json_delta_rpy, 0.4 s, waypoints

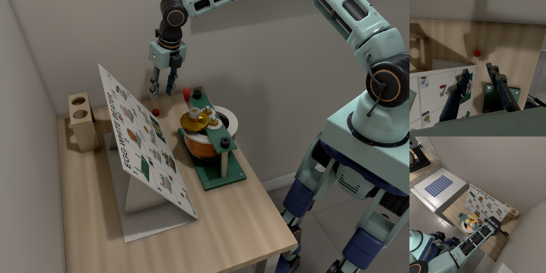R 307 -569 122, 11 -19 -98, -99 -1 -11, 47. Base. Camera 774 192 758, -47 -55 -69, -76 65 0

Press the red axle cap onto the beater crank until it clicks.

{"arm": {"position": {"x": 6.1, "y": -43.2, "z": -62.8}, "rotation": {"roll": 0.4, "pitch": 6.3, "yaw": -27.8}}}
